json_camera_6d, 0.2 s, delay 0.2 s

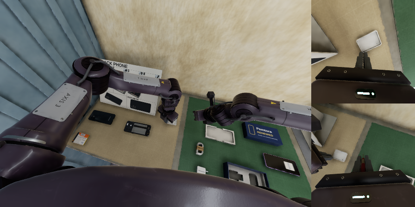R 233 58 621, -9 8 99, 99 -14 10, 10. L 66 107 689, 0 58 81, 70 58 -41, 2. Base. Head 5 54. Camera 1510, 0 -58 -81
{"right": {"position": [0.233, 0.058, 0.621], "rotation": [-0.146, -0.987, 0.062, 0.985, -0.139, 0.097], "gripper": 0.010}, "left": {"position": [0.066, 0.107, 0.689], "rotation": [0.711, -0.570, 0.411, 0.703, 0.578, -0.414], "gripper": 0.002}, "base": [0.000, 0.000, 0.000], "head": [0.089, 0.942]}

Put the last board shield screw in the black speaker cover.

{"right": {"position": [0.232, 0.058, 0.621], "rotation": [-0.146, -0.987, 0.063, 0.985, -0.140, 0.096], "gripper": 0.000}, "left": {"position": [-0.008, 0.146, 0.664], "rotation": [0.587, -0.658, 0.472, 0.810, 0.478, -0.341], "gripper": 0.005}, "base": [0.000, 0.000, 0.000], "head": [0.091, 0.943]}
